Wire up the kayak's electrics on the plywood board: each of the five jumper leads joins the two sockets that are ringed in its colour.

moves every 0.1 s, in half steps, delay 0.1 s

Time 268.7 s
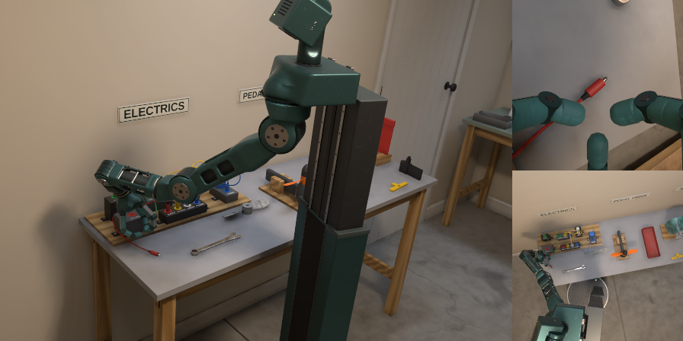C524 R436729615549584475498473404024t500479636i518510637m482510637e469670592

R504518498
hold
hold
hold
R516520489500498500500
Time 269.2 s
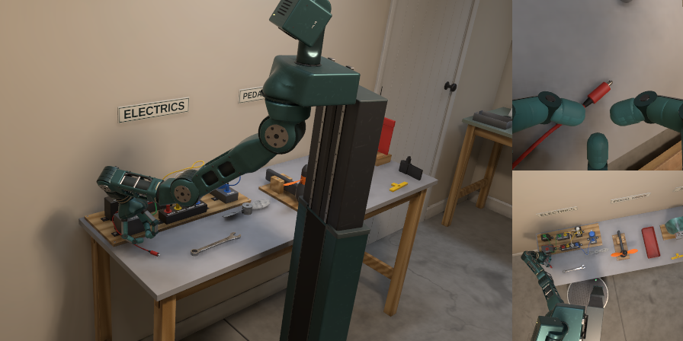C524 R436733615549584476498473404024t500479636i518510637m482510637e470671591

R530540481497496501500
R529542482
R514530492500498500500
R504520498
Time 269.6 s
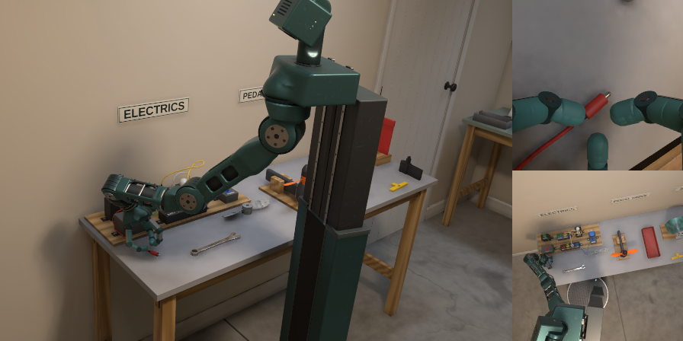C524 R441739612549584476500472404024t500479636i518510637m482510637e475677589

R500514500
hold
R500502500t500503500i497499500m503499500
R501504498t500506500i496497500m504497500
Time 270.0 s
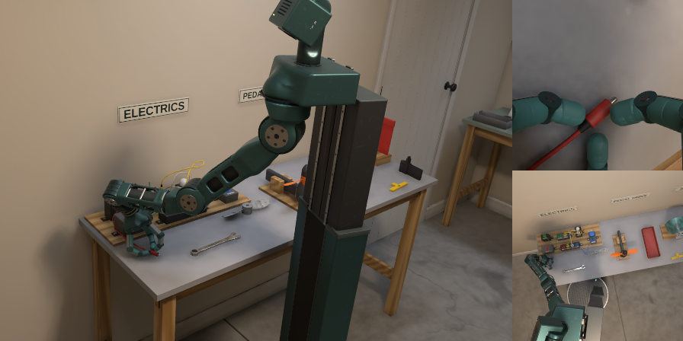C524 R441742611549584476501472404024t500479636i518510637m482510637e475677589

R501510498m504497500
R500508500t500504500i495497500m505497500
Rt500504500i495497500m504498500
Rt500504500i495497500m504498500
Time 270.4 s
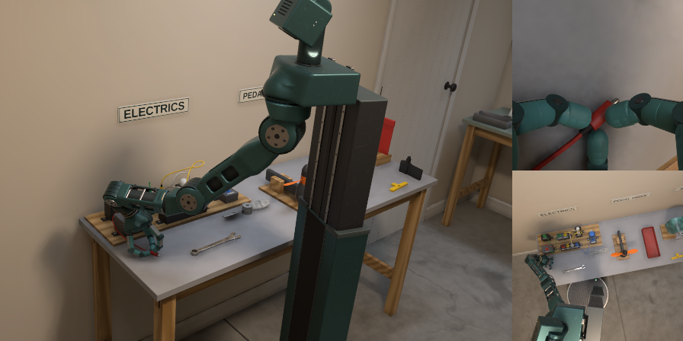C524 R441743611549584476501472404014t500485636i514508637m487508636e475676589

Rt500502498i497498497m504498497
Rt500502497i497498497m505497495
Ri498499498
Ri500500501
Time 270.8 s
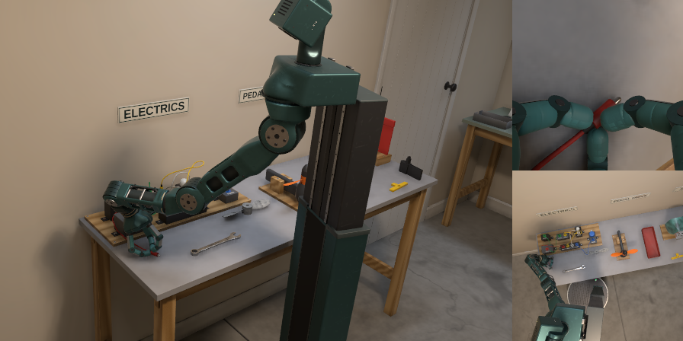C524 R441743611549584476501472404009t500487636i510506634m488507636e475676589

R503500499m502498499
R503486499
R503474499
R500470500t500503499i496498498m503498499
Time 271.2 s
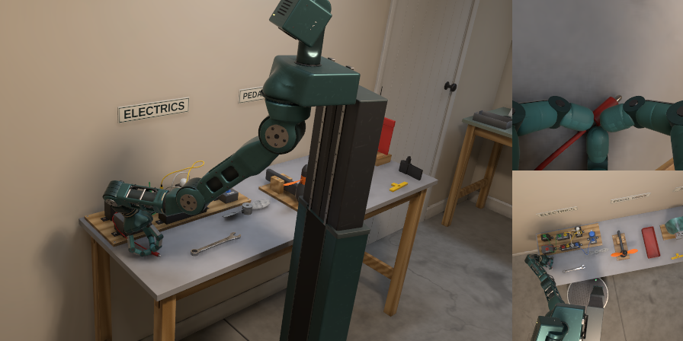C524 R441742611549584476501472404007t500487635i510506635m490506635e475677589

R500472500t500504498i495497497m504497498
R500476500t500504498i495497497m505497497
R500480500t500505498m506496496
R500486500i496498498m507496495
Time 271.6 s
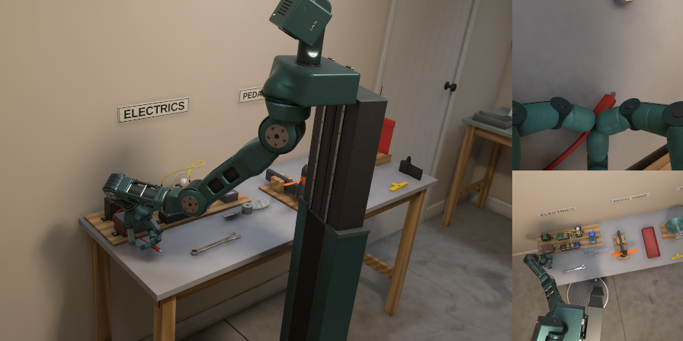C524 R441737611549584476501472404003t500489635i506504633m491505635e476678589

Rt500505497i496498498m508495495
Rt500506496i495497497m509495494
Rt500507496m510494493
R500496500t500508495i494496496m511494492
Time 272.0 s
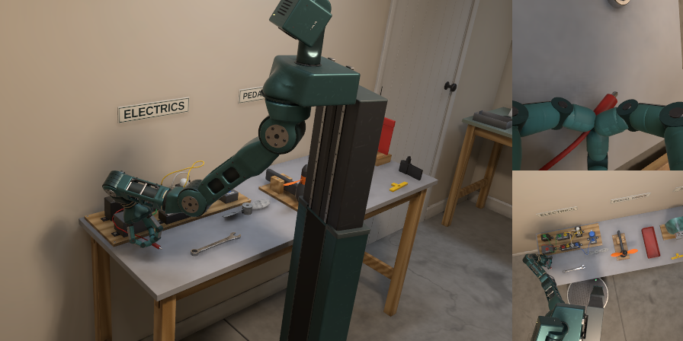C524 R441735611549584476501472404002t500489636i505503633m491505636e476678589

R499472502501502494500t500507496i495497497m509495493
R497446505504502489500t500506497i496498498m508495495
R488430509516488481500t500505497i497498498m507496495
R483428513526476480500i497498498
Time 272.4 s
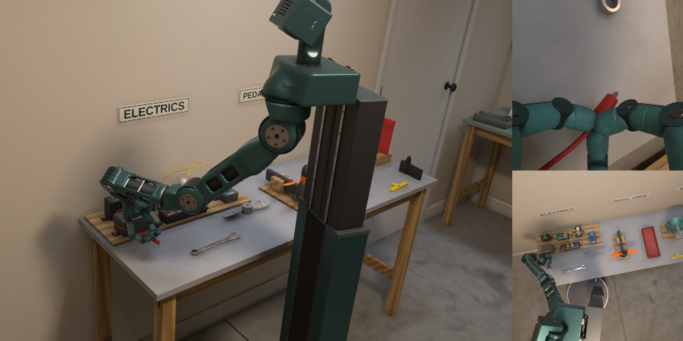C524 R441729612552582477499474403001t500489636i505503634m491505637e474676589

R482442515530482504500m508495495
R489460514527494532500t500505497i498499499m507496496
R494470518520506549500i497498498m507496495
R494470522512518558500
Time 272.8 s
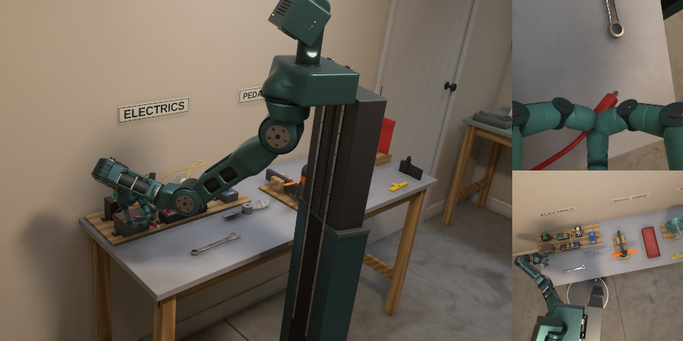C524 R438717616550586500509494401001t500489637i505503634m491505637e474677584

R482466534505526559500i497498498
R471460545505530554500t500504497i498499499m506497496
R458456559508530549500
R450454568512524542500
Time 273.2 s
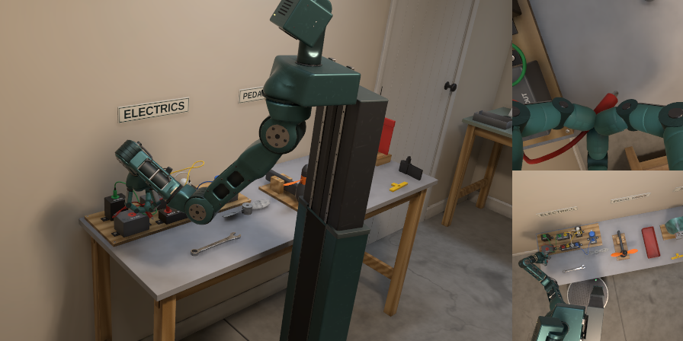C524 R433709623510599501493502400001t500489637i505503634m491505637e482682587

R443462576516516535500
R440476578520508528500
R450504565516502516500
R467536543509496505500t500505497m506496495
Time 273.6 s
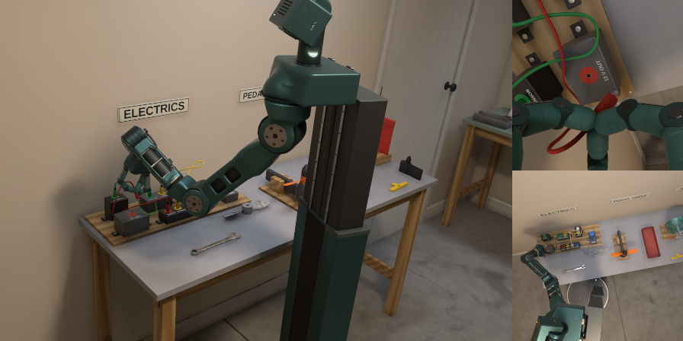C524 R420702639484598512479508403001t500489637i505503634m491505637e479679593

R483550520503496499500i497498498m507496495
R495544504501498498500
R500528500501498498500
R501512498t500504497i498499499m506497496
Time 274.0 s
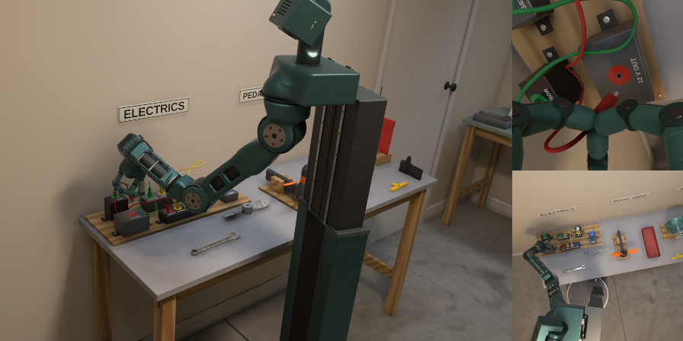C524 R415710645482597515480511403001t500489637i505503634m491505637e479678594

hold
hold
R502504501
R506520501t500506496i496498497m508495494
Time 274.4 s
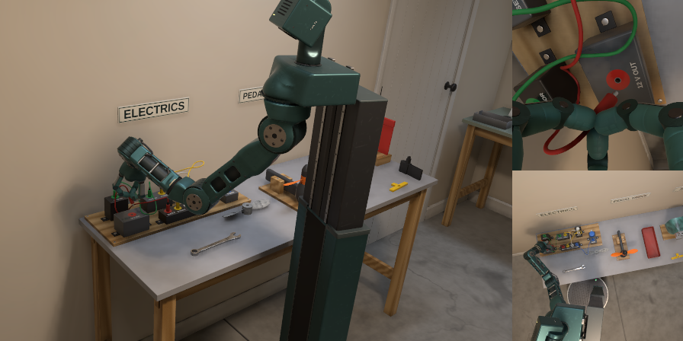C524 R415711645482597515481512403001t500489637i505503634m491505637e480679594

R510534503502500501500
R503532502i495497497
R496522500
R490512497
